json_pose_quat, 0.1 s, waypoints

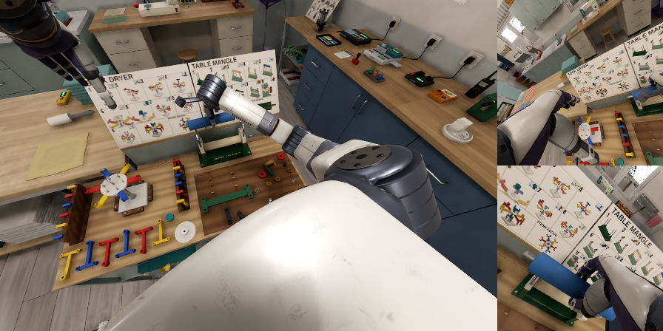R 633 -267 290, 0 0 -100, 94 -35 0, 36, tips 15 21 124, 24 72 126, 6 72 125, -10 42 56, -22 42 51. L 564 -5 568, 0 0 -100, -100 0 0, 96, tips 15 12 123, 21 -106 124, 4 -106 125, -13 -107 122, -28 -104 102. Base. Head -39 57. Camera 105 -44 783, 42 -34 -84, -63 -78 0
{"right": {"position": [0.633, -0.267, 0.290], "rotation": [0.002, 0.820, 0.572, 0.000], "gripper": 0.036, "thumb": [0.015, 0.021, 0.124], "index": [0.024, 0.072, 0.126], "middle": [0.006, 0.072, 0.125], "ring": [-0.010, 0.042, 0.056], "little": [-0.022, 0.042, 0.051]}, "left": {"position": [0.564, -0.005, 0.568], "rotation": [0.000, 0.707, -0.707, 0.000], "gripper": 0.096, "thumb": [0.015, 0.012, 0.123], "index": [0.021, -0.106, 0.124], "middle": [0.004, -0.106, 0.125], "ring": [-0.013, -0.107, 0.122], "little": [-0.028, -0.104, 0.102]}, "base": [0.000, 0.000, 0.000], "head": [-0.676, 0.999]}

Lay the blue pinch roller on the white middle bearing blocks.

{"right": {"position": [0.651, -0.299, 0.261], "rotation": [0.002, 0.818, 0.575, 0.000], "gripper": 0.022, "thumb": [0.016, 0.041, 0.120], "index": [0.023, 0.062, 0.124], "middle": [0.006, 0.062, 0.122]}, "left": {"position": [0.563, -0.005, 0.567]}, "head": [-0.694, 0.987]}
